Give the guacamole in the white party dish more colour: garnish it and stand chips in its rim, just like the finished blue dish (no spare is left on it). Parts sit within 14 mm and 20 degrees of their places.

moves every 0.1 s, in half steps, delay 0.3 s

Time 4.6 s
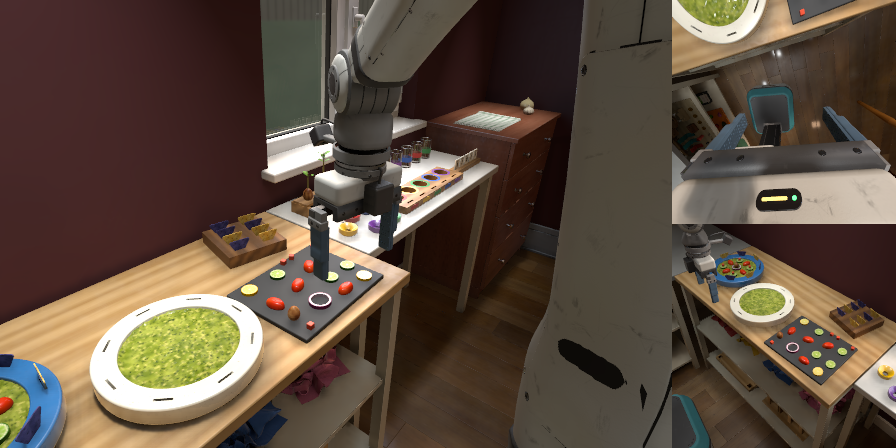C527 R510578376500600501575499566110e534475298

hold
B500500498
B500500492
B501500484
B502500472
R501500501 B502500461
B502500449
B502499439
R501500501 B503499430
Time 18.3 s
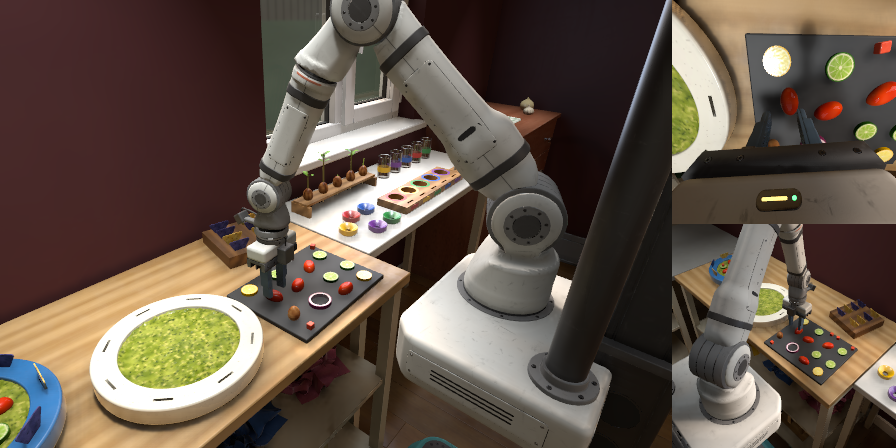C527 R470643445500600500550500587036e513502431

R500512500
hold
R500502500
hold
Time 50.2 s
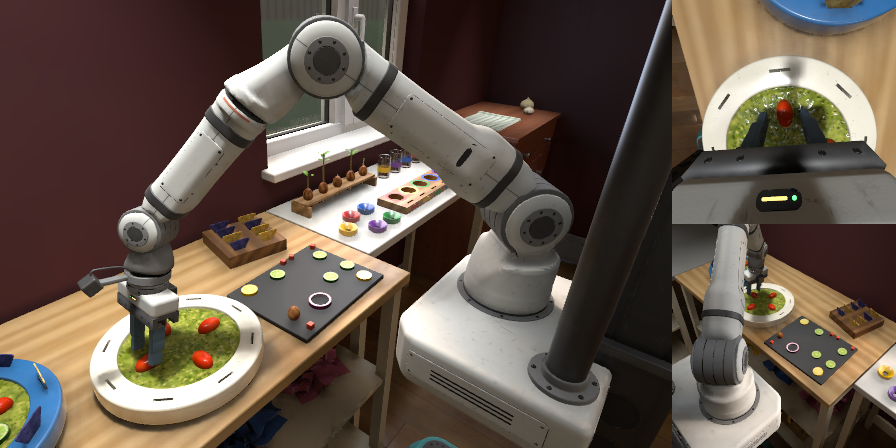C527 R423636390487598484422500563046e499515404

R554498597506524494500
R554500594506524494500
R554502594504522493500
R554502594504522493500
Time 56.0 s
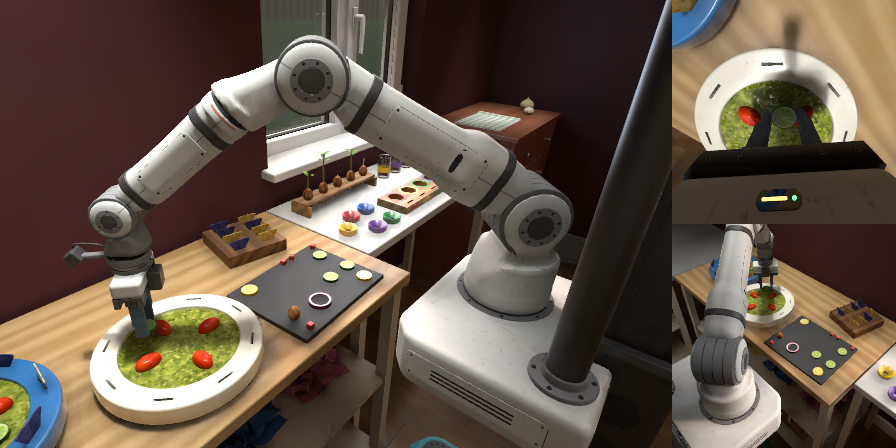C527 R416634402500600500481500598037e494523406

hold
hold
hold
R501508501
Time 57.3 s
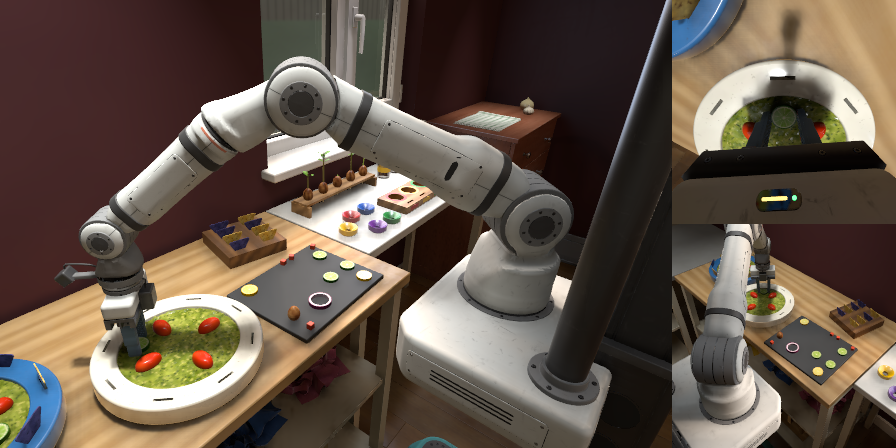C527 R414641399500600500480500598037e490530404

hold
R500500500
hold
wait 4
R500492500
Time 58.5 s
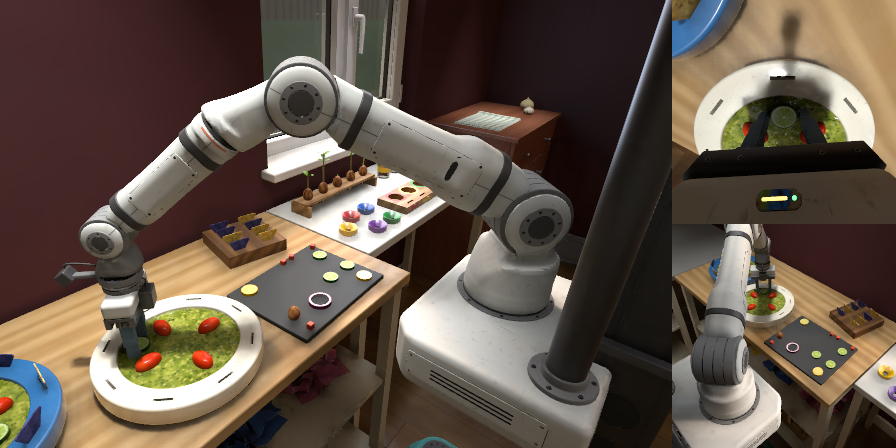C527 R414639399500600500480500598046e491529404

R567486560
R579492568
R583494570
R584498571
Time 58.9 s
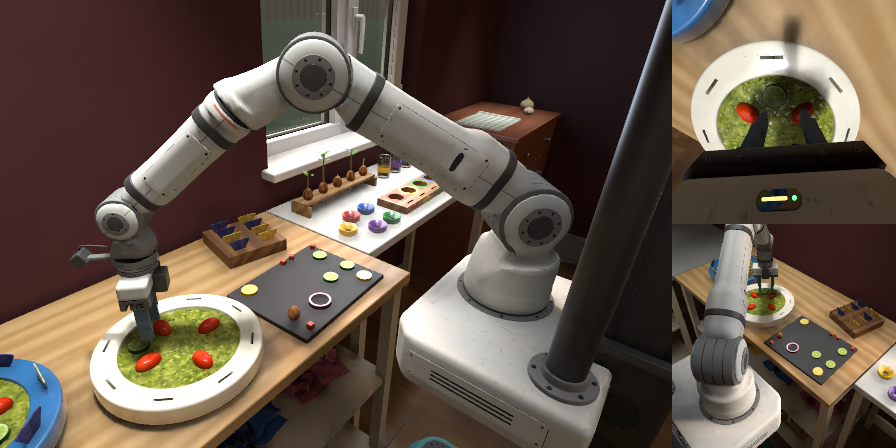C527 R423634407500600500480500598046e496519408

R583500572
R583500572
R582500571
R583500570
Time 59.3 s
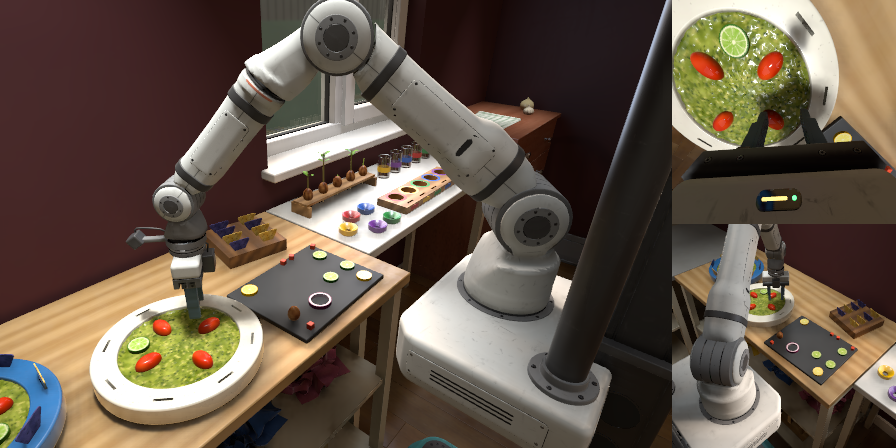C527 R438634420500600500480500598046e502510414

R583502570
R582502571
R582502571
R582500571
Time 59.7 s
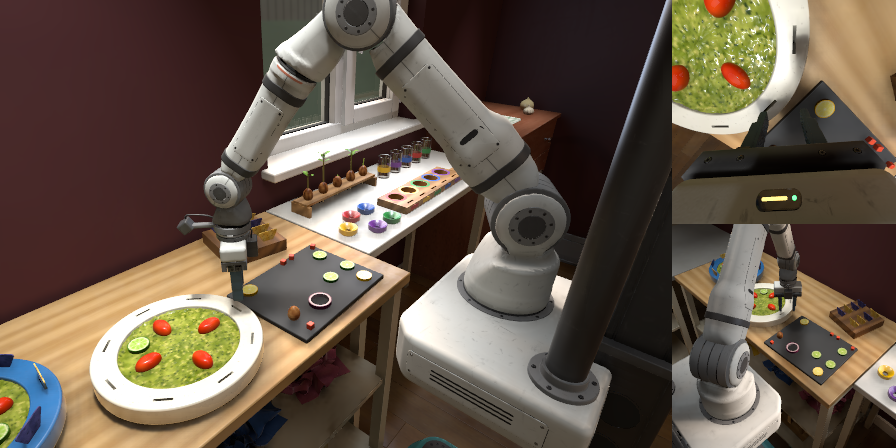C527 R458634437500600500480500598046e512501425

R584500571
R583500570
R583502570500500500500
R582502571
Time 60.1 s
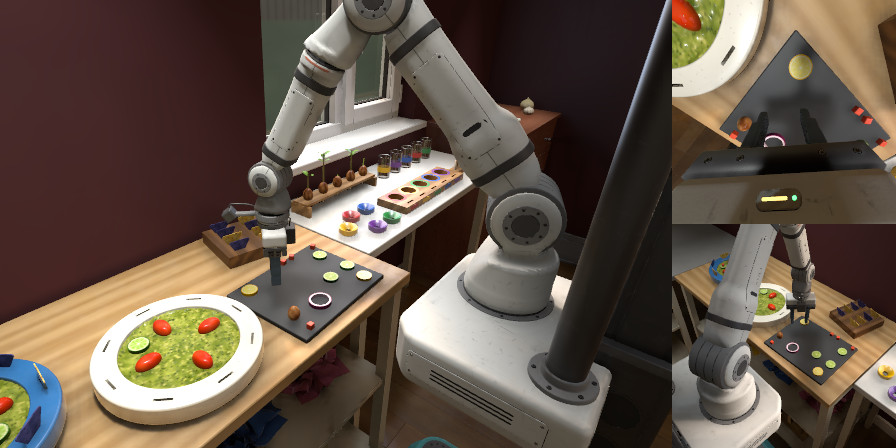C527 R475635452500600500480500598046e520497434

R582502571
R582506571
R582508571
R574514564
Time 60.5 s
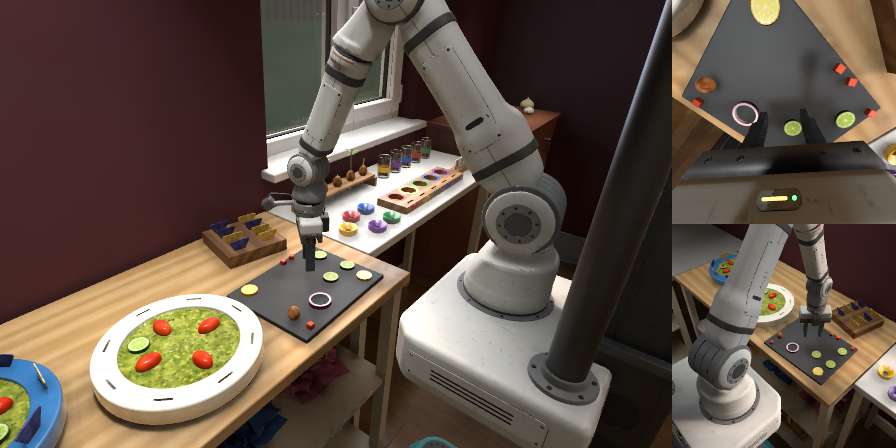C527 R492635467500600499480500598046e529494443

R563518553
R544522538
R526522522
R511516511
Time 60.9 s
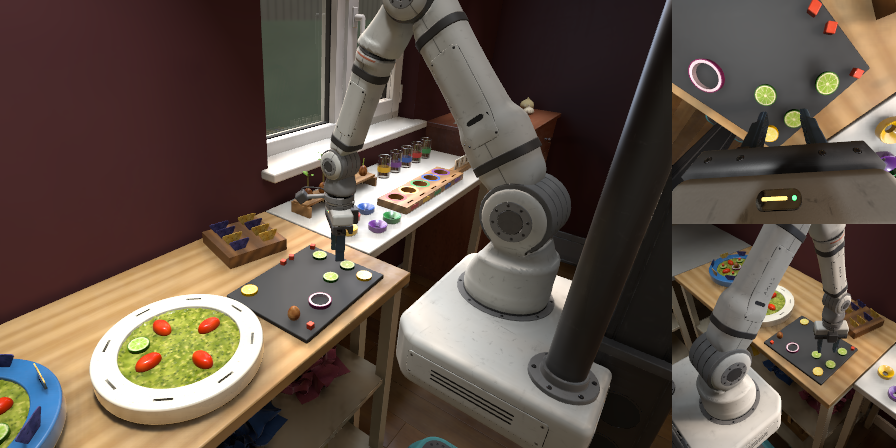C527 R508638480500600500480500598046e535495453

R503508503
hold
hold
hold
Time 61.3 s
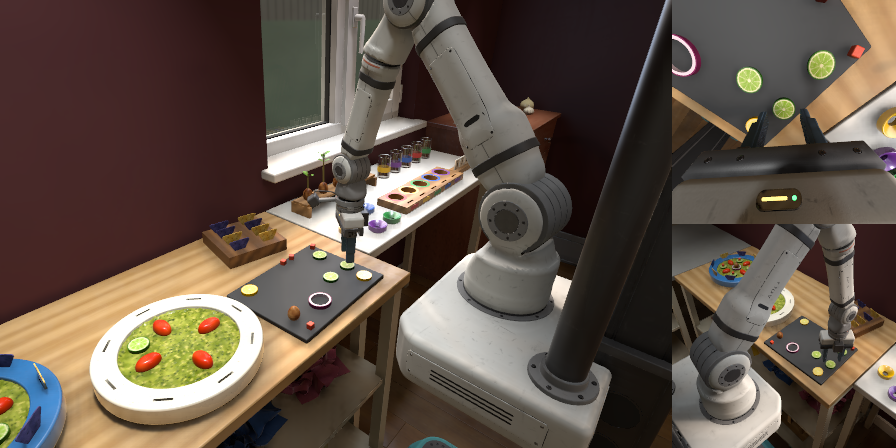C527 R511641483500600500480500598046e536497457

R500510500
R501522499
R500528500
R500526500
R500520500
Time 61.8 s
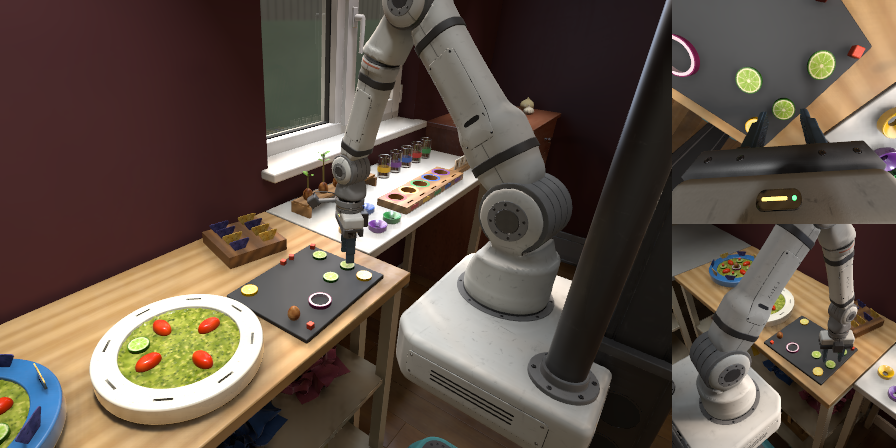C527 R511643483500600500480500598046e534499458

R501512499
hold
hold
R500500500
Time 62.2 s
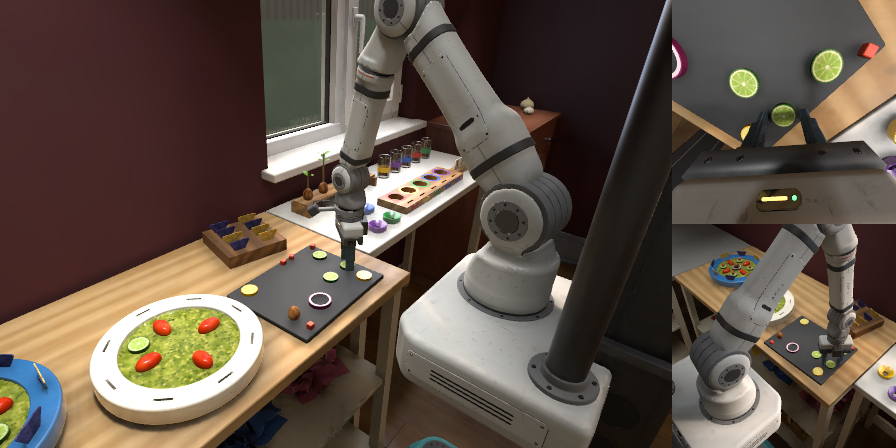C527 R511648483500600500480500598046e532502461

hold
R500500500500500500491
hold
hold
hold
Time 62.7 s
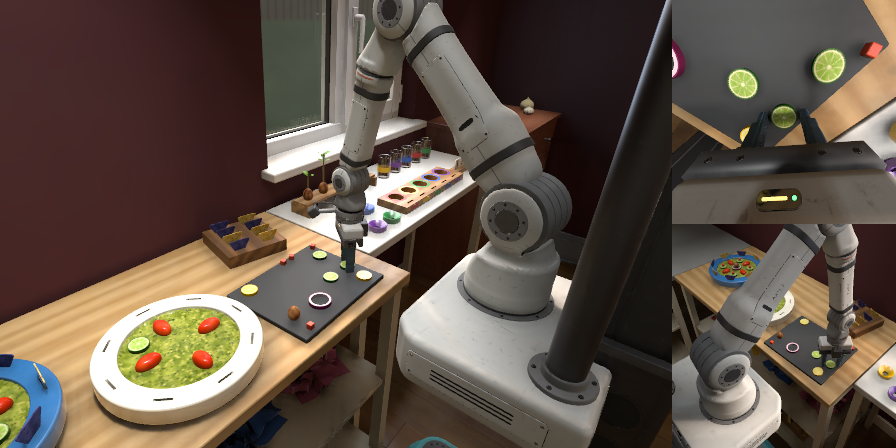C527 R511648483500600500480500598043e532502461

R500498500
R500488500
R497476497
R490460485
R478450471
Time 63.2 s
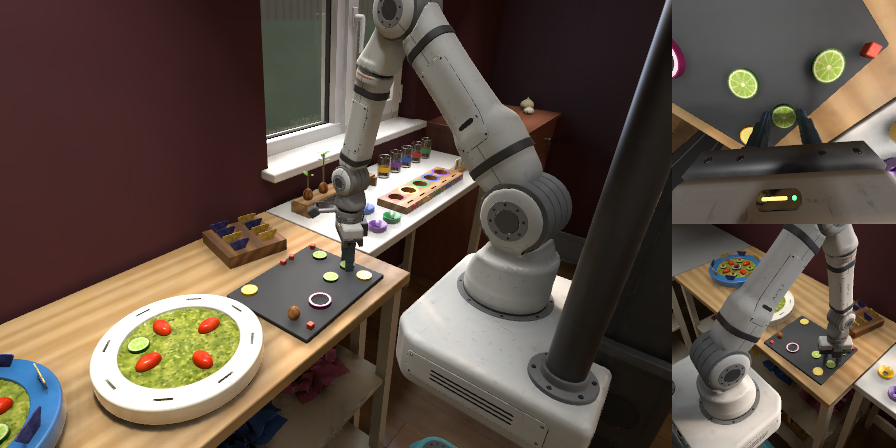C527 R511647483500600500480500598037e532501460

R460452447
R442460424
R432474412
R429484409
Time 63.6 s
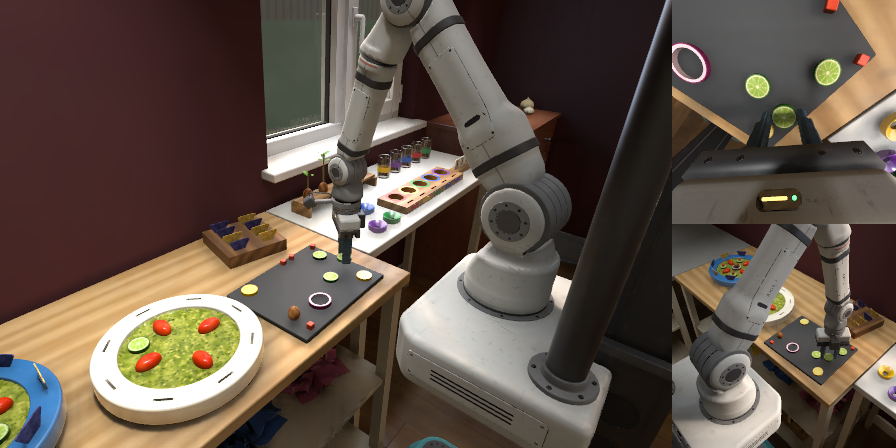C527 R507638477500600500480500598037e534495452

R431492408
R431496408
R429498406
R428498408
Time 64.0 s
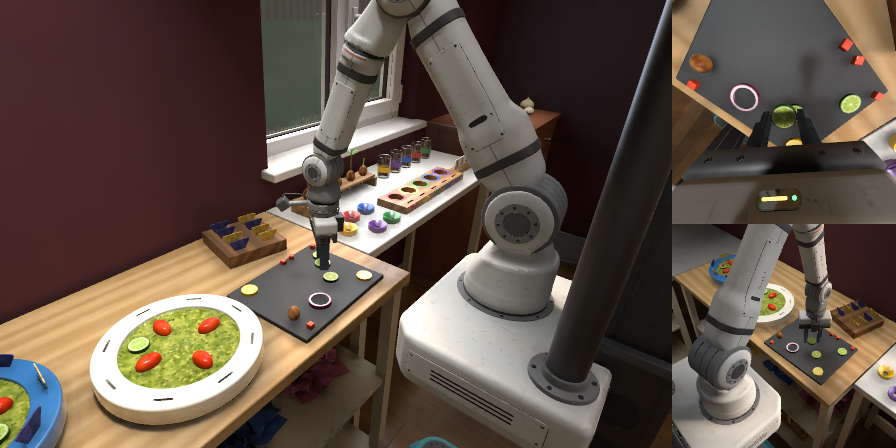C527 R492634458500600500480500598037e528492438

R428498408
R428498408
R429498406
R429498406
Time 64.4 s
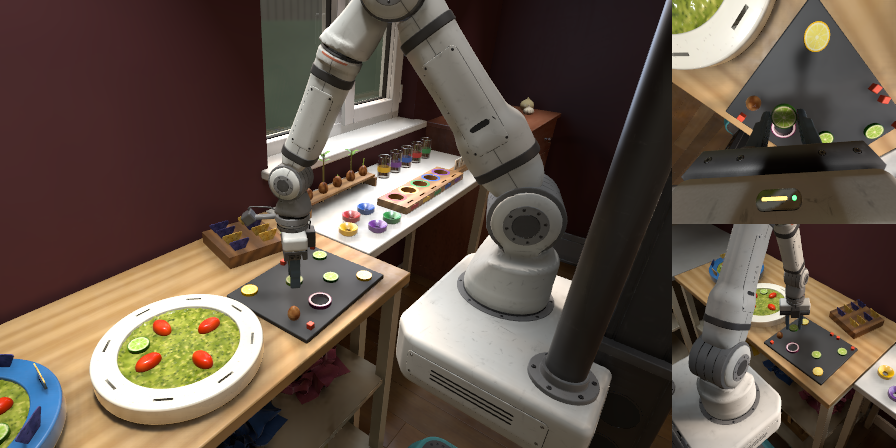C527 R478634439500600500480500598037e521494426

R428500408
R431502410500500500500
R440506422
R451508436
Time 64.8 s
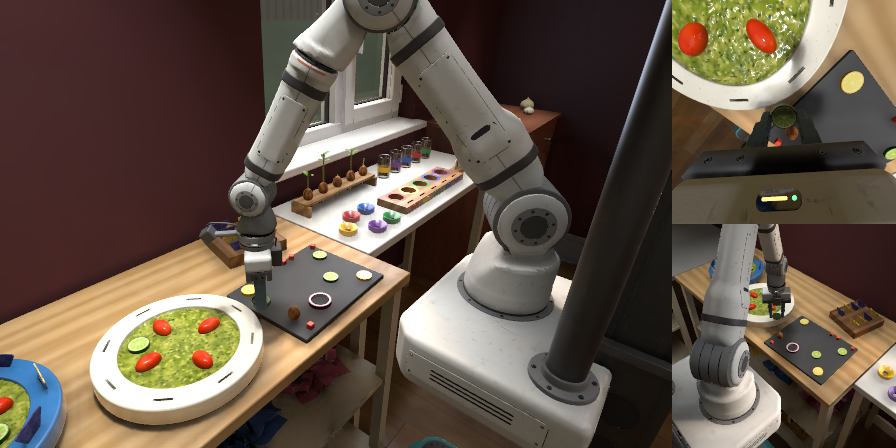C527 R463633419500600500480500598037e515498415

R467510457
R481510473
R491506489
hold
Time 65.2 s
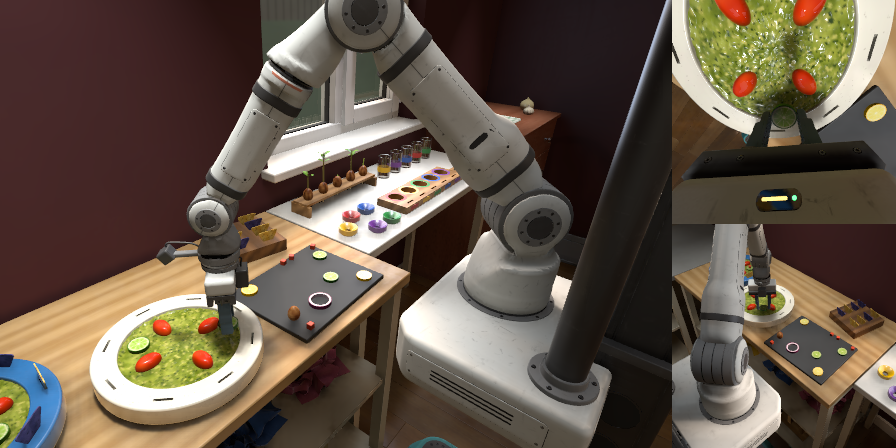C527 R453634406500600501480500598037e510502408

hold
hold
R500510500
R499520499
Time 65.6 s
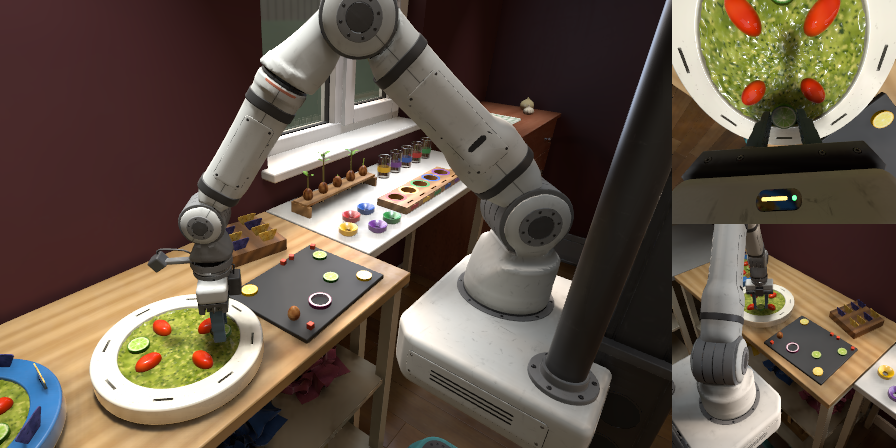C527 R451636404500600500480500598037e508504406

R499524499
R500520500
R501516501
R500510500
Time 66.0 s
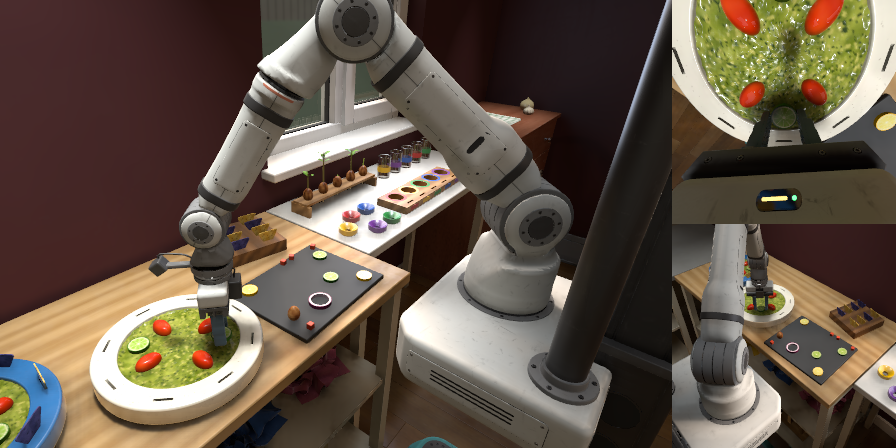C527 R451638404500600500480500598037e507505406

hold
R500500500
hold
hold
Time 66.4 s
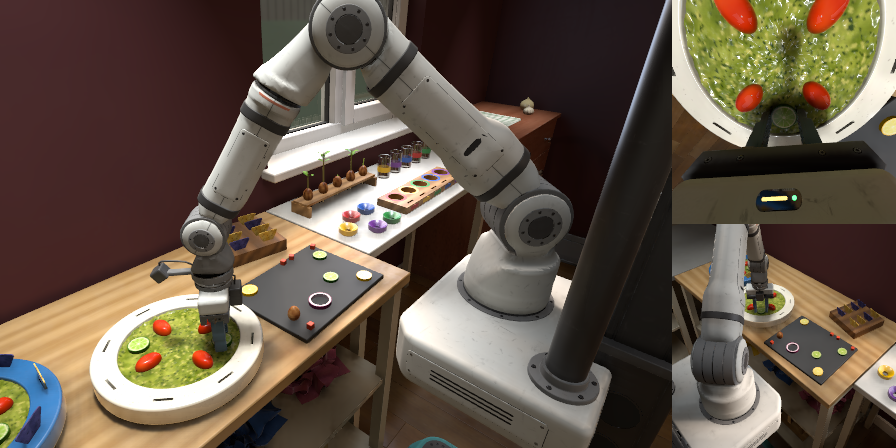C527 R451641404500600500480500598037e505507406

R500500500500500500508
hold
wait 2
R500496500
R500482500
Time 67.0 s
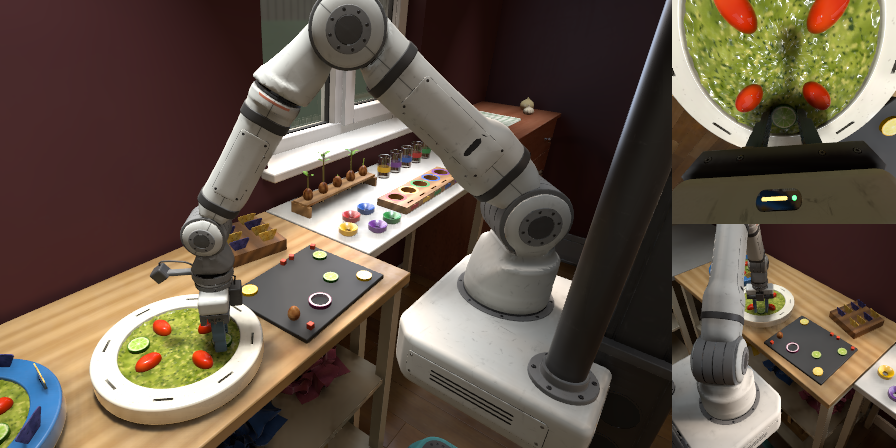C527 R451641404500600500480500598044e505507406

R503468503
R516466518
R530474538500498500500
R546482562500496500500
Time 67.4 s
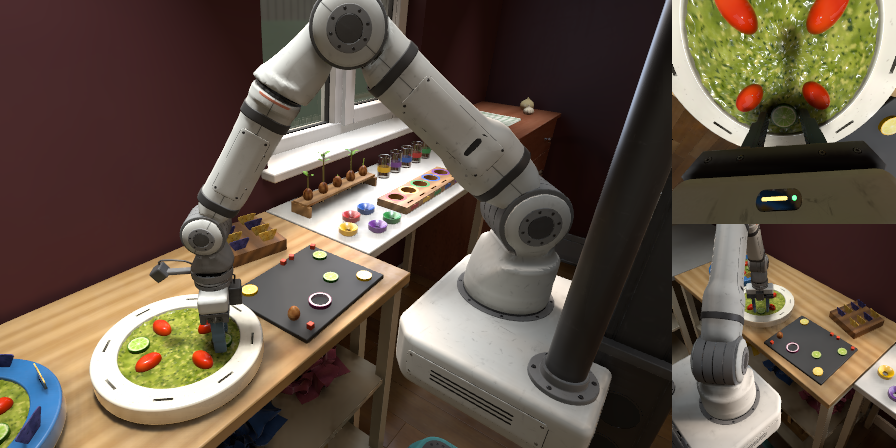C527 R451639404500600500480500598045e507505406

R559490577500496500500
R566496584500496500500
R566500587500494500500
R566500587500494500500
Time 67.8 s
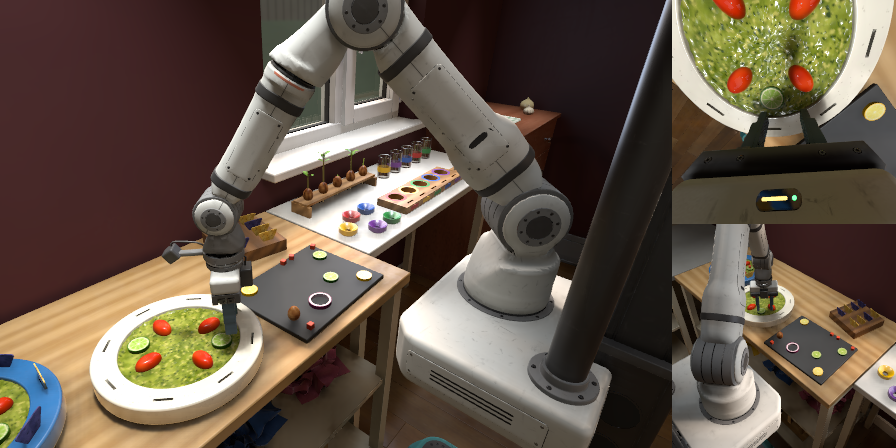C527 R458634413500600500478500598045e513499413

R568502585501496499500
R566502587501496499500
R565502585500494500500
R566504587
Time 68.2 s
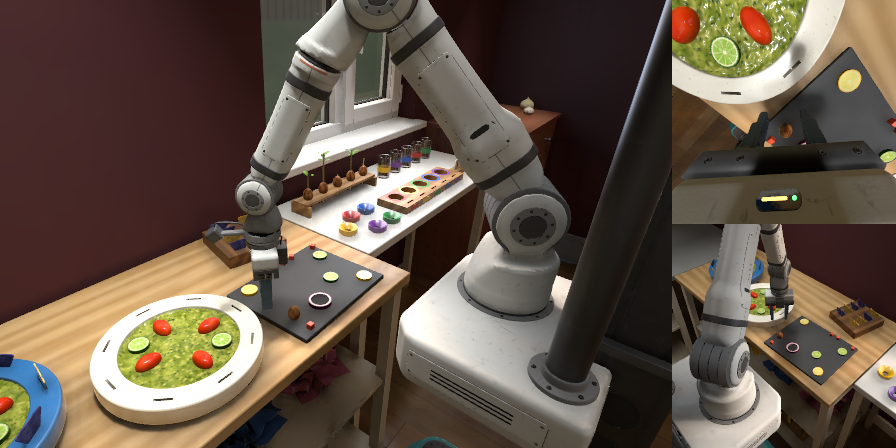C527 R472634431500600500475500597045e519495424

R566504587501496499500
R566508584501496499500
R563512581501494499500
R555518570
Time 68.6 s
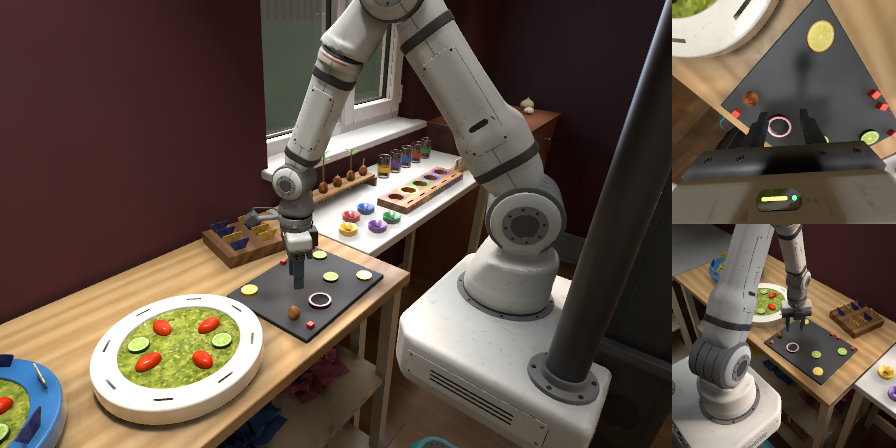C527 R486635449500600499472500596045e525493435

R543524556500496500500
R527524535
R514522520
R504514507
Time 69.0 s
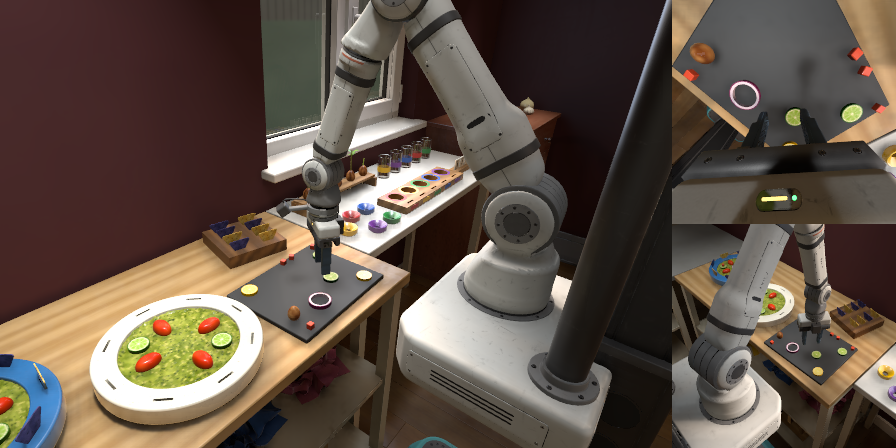C527 R497637464500600500469500595045e529494443

R501504501
hold
hold
R499510499
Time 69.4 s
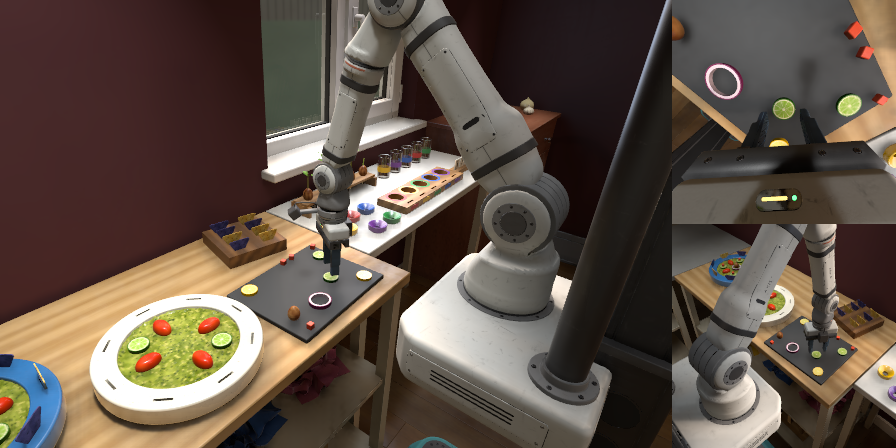C527 R501642469500600499468500595045e528497449

R499522499
R499528499
R500524500
R501518499
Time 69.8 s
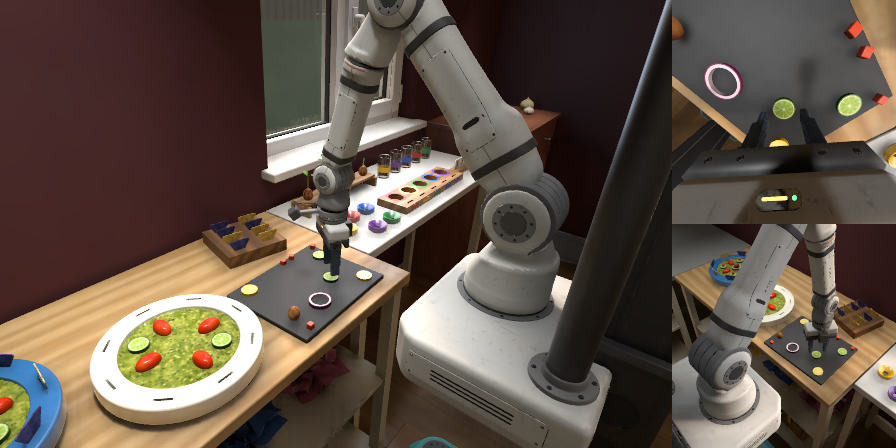C527 R501643469500600500468500595045e527498450

R500510500
hold
R500502500
hold
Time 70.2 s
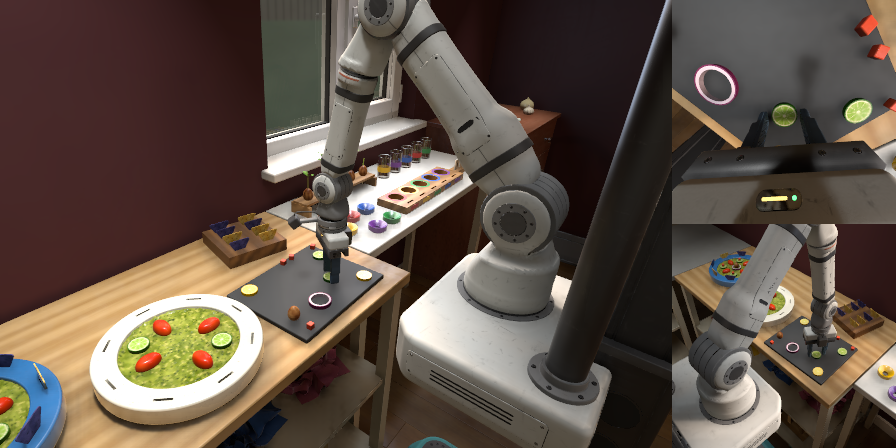C527 R501648469500600500468500595045e524501451

hold
R500500500500500500491
hold
hold
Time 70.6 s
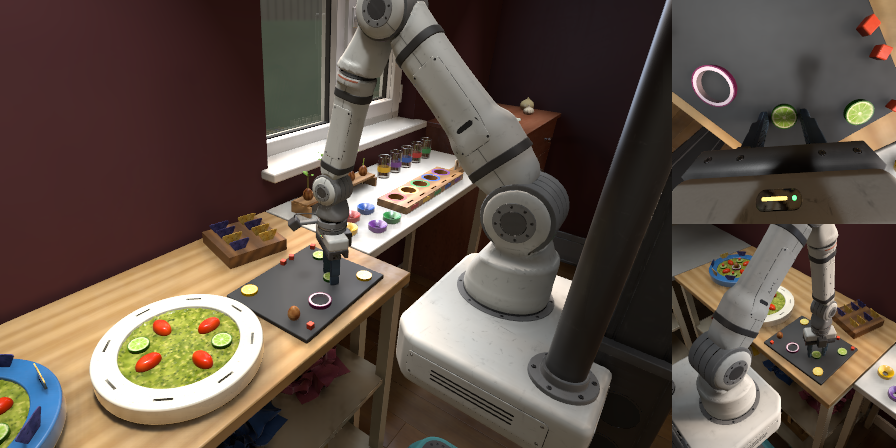C527 R501648469500600500468500595045e524501452

hold
R500496500
R500488500500496500500
R499476496500494500500
R491462486500488500500
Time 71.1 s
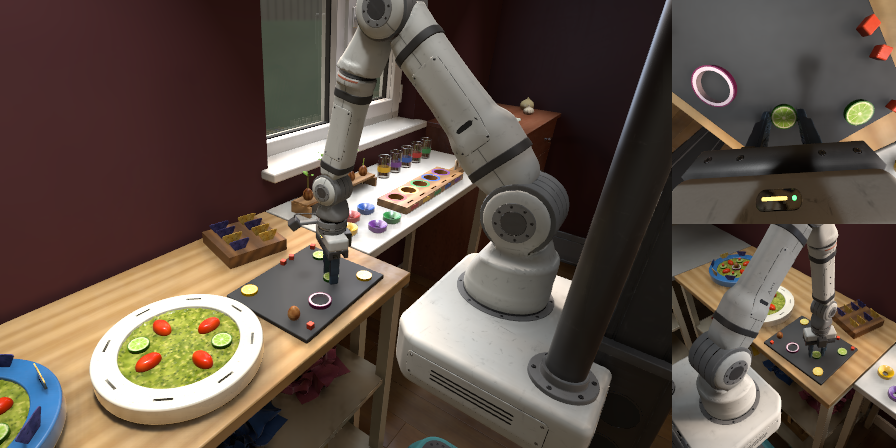C527 R501648469500600500468500595037e524502452

R478452473500480500500
R460452450500472500500
R444460426500466500500
R434472413500462500500
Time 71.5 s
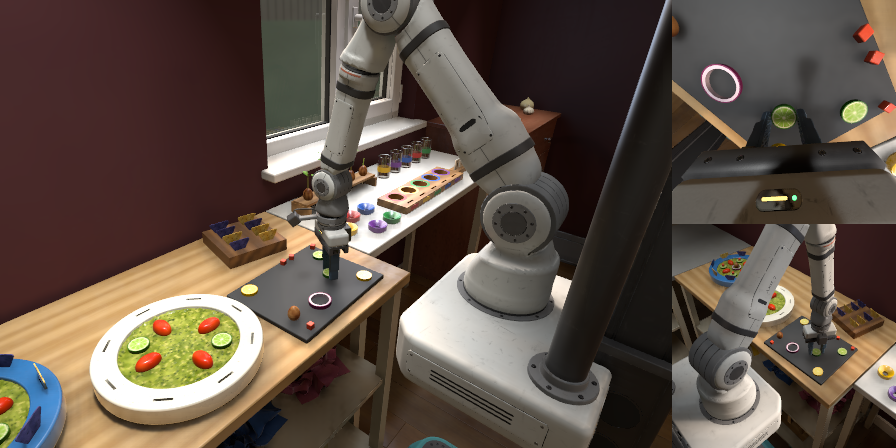C527 R500642467500600500462500592037e527496446

R432482412500462500500
R432492412500464500500
R431496410499464501500
R431498410499462501500
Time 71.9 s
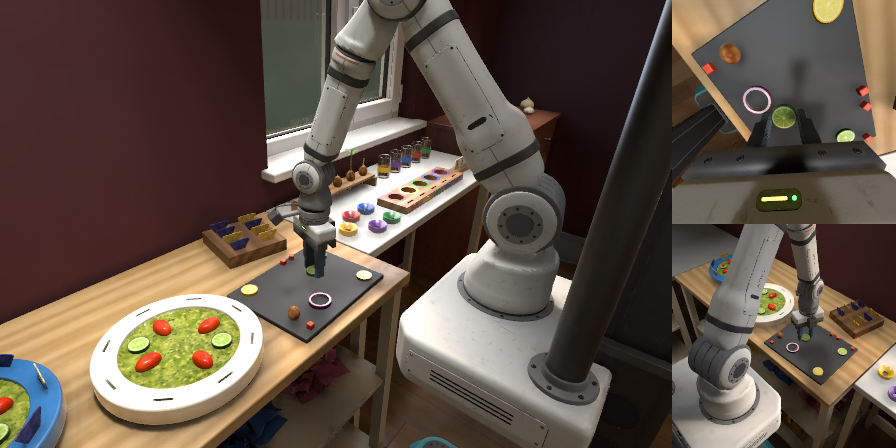C527 R488635452500600500440500580037e525493433

R431498410499462501500
R431498410500462500500
R431498410499464499500
R431498410497464500500
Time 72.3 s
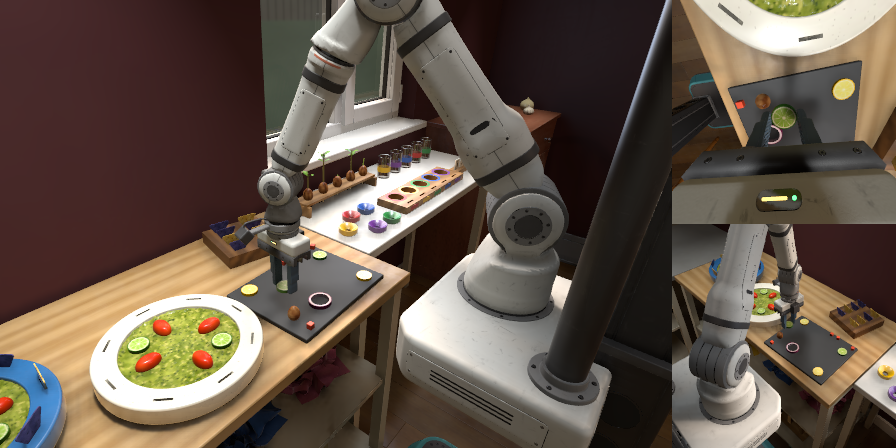C527 R474634433500600501421500561037e518495421

R431498410499462501500
R431498410499462501500
R431500410499462501500
R431500410499464501500
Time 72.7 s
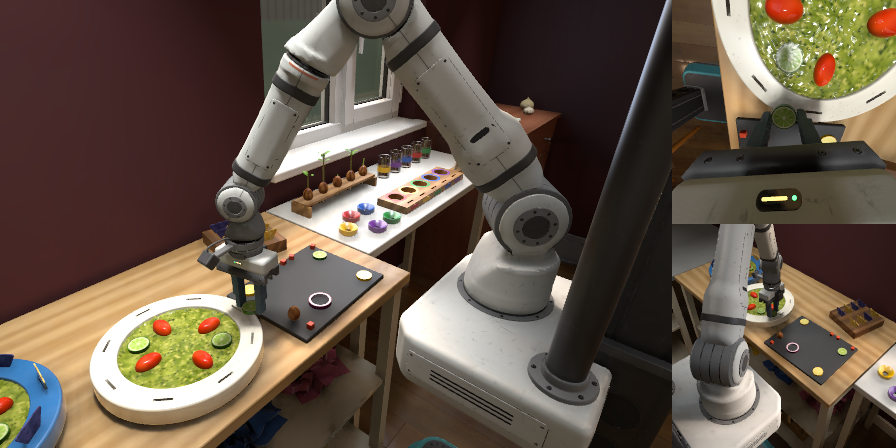C527 R459633414501600500408500538037e512500411

R432502412499464501500
R441504423500468500500
R453508440500474500500
R467510459499482501500
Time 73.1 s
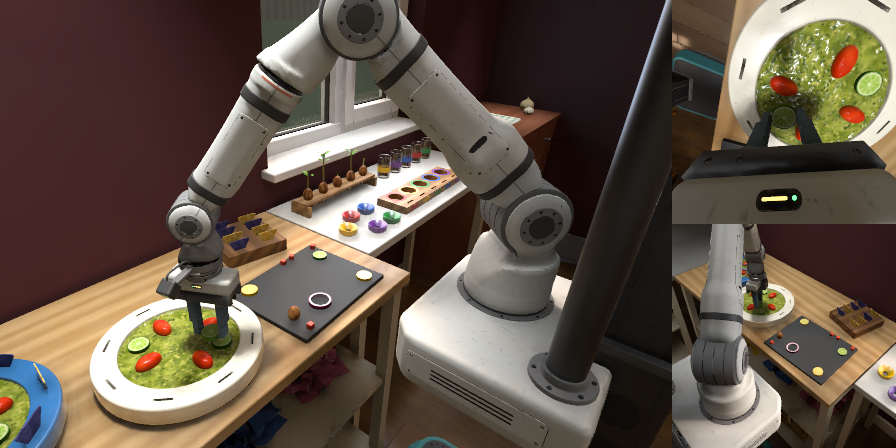C527 R444633395500600500401500512037e506507401

R481512473499488501500
R491506489
R497502497
hold
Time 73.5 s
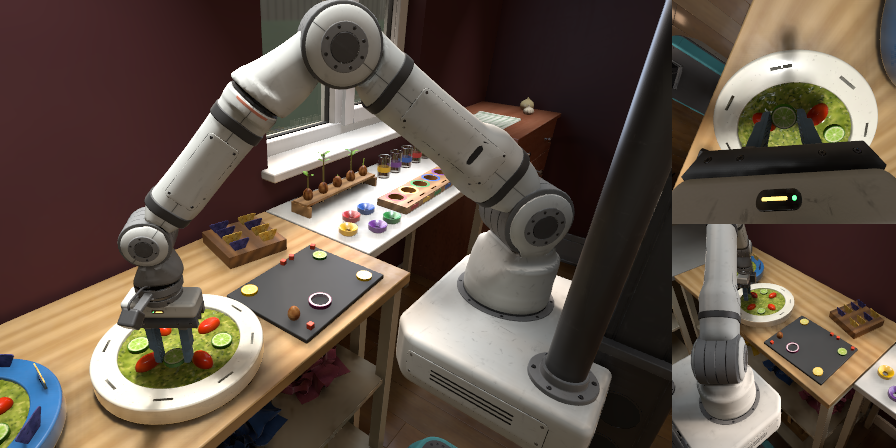C527 R436635384500600500400500495037e501513395

hold
R501510501
R501520501
R501524501
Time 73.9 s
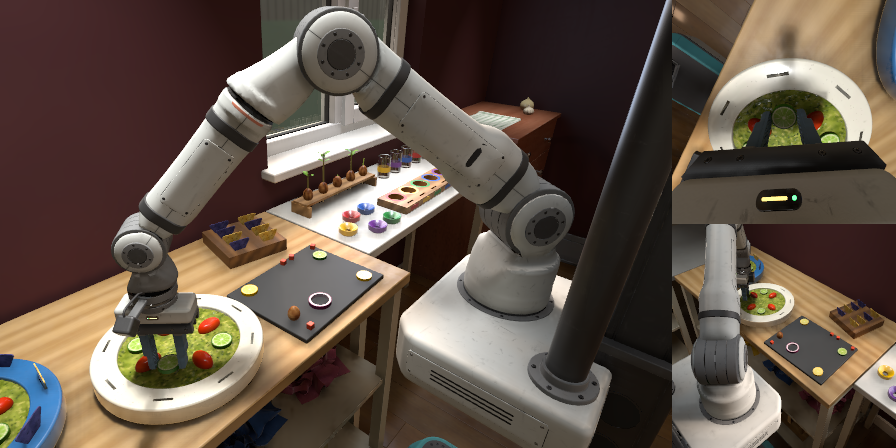C527 R435636383500600500400500493037e501513395

R500522500
R500516500
R500510500
R500504500
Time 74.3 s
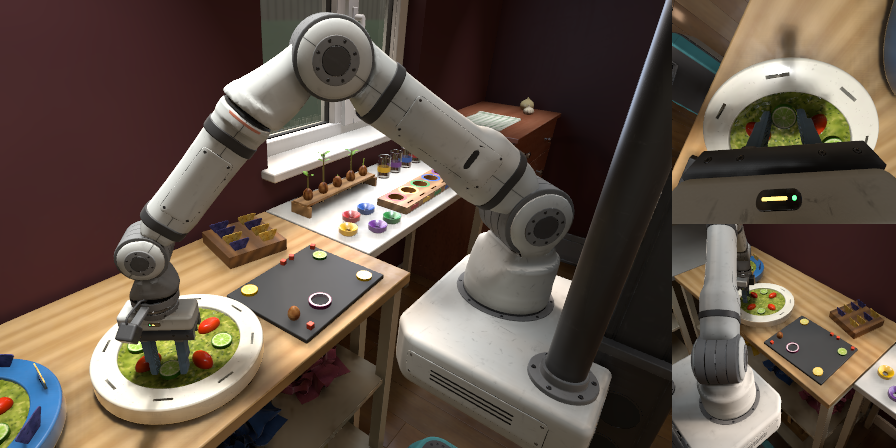C527 R435640383500600500400500493037e500515395

hold
hold
R500500500500500500509
hold
hold
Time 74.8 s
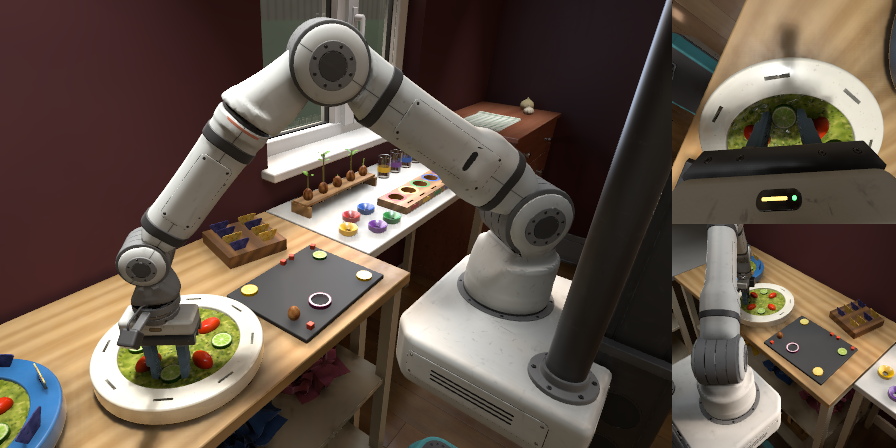C527 R435641383500600500400500494037e499517395

hold
R500490500
R500474500
R507464513
R520468534500504500500
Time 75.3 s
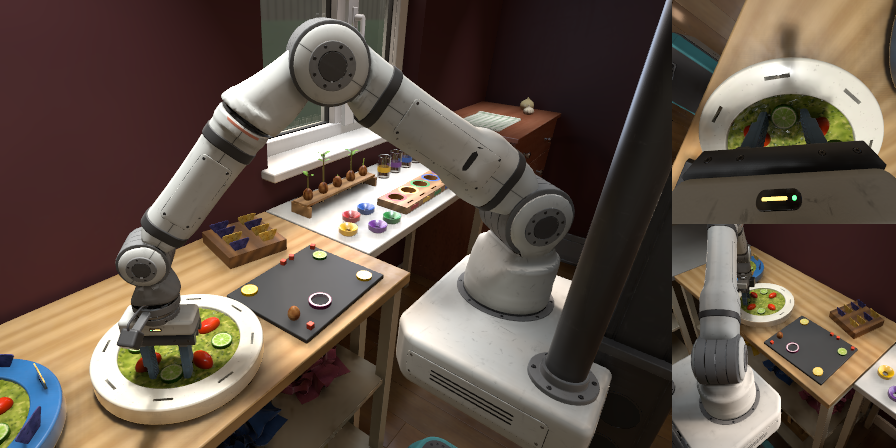C527 R435642383500600500400500494046e499517395

R532476562500510500500
R545486586500512500500
R552492598500514500500
R555496604499514499500
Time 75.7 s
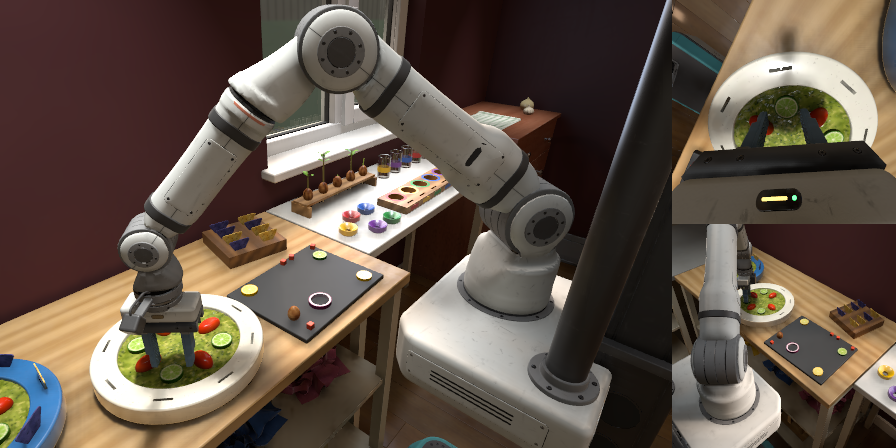C527 R437635388500600500400500495046e503510399

R554498603501514499500
R554502603501512499500
R554502603501514499500
R555500604500514500500
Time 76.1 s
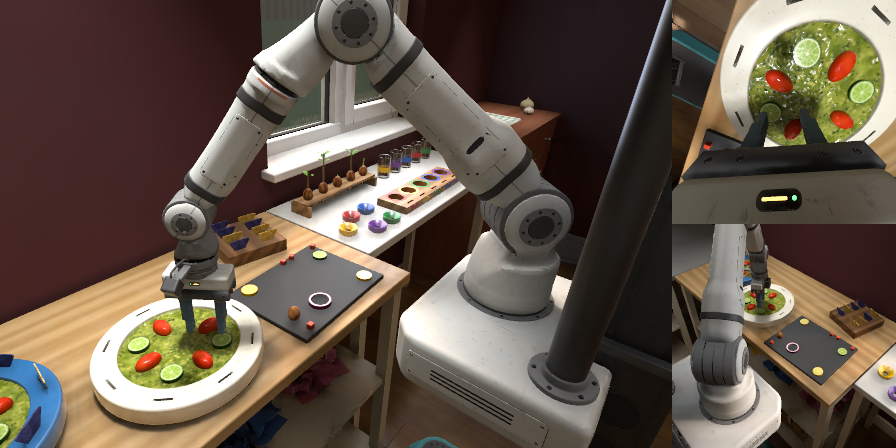C527 R448634408500600499400500505046e508503410

R555500604500514500500
R554502603500514500500
R552502601501514499500
R554502603501512499500
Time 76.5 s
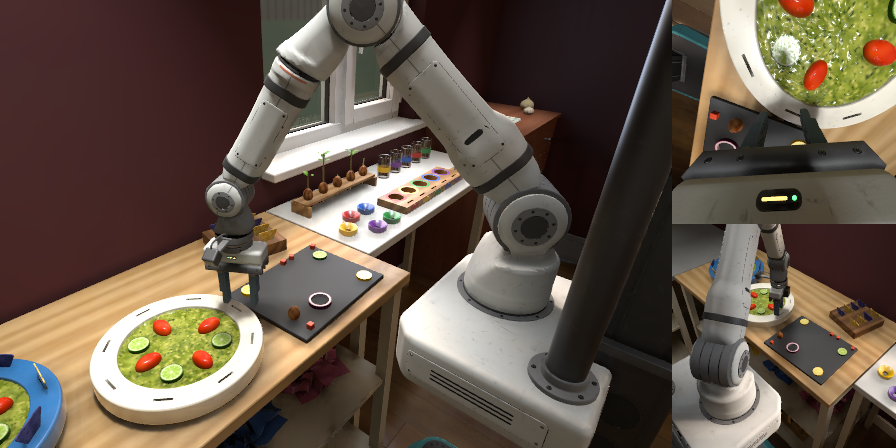C527 R459634430500600499401500515046e513500423

R554502603501512499500
R554502603501514501500
R554502603501514501500
R554502603501514499500
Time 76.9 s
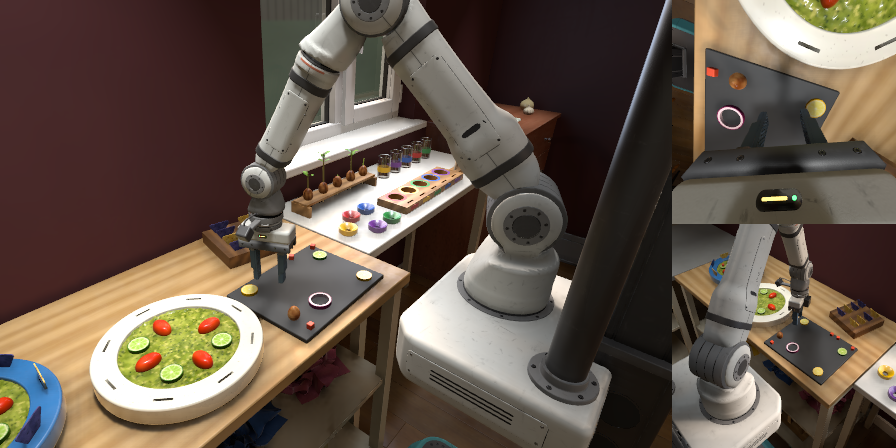C527 R471635451500600499403500525046e519498435

R554504603501514499500
R554508603501514499500
R548514594500512500500
R541520579500510500500
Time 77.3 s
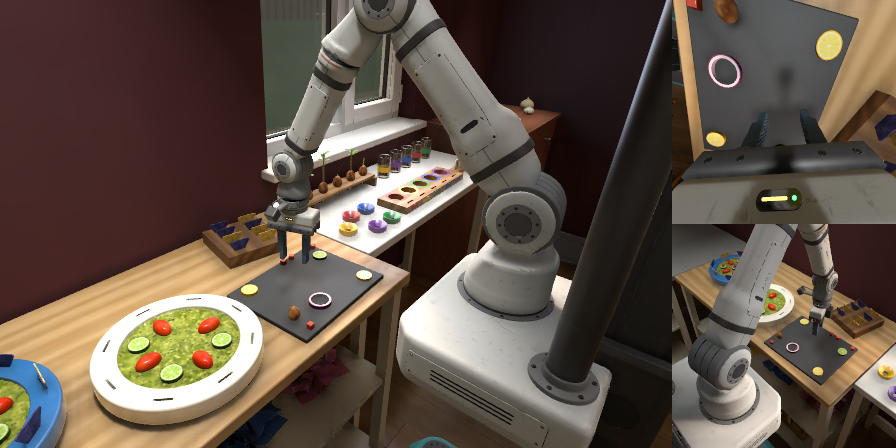C527 R480635470500600500406500533046e523498444

R528524555501508499500
R516524532503506500500
R507518513
R503508503500502500500
